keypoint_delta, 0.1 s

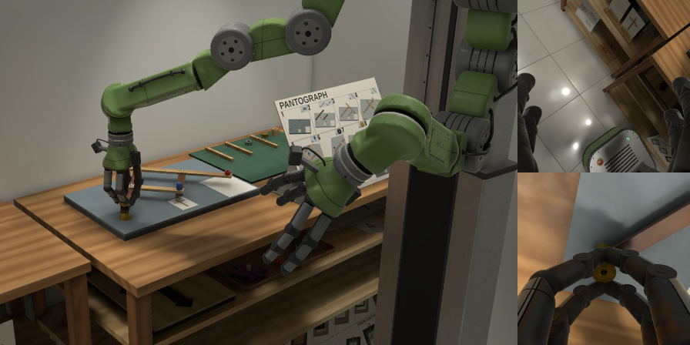R -317 737 1618, 0 100 0, 48 0 87, 0, tips 19 -4 146, 18 5 147, -18 5 146, -18 -4 146. L 40 497 1003, -65 73 21, -4 -31 95, 126, tips 18 74 147, 18 -74 147, -18 -74 147, -18 74 147. Base. Camera 809, 1 38 93, 100 -2 0

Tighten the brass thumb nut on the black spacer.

R500499500497500496502500503t500489500i500510499m500510500r500489500 L500500500 B500500500
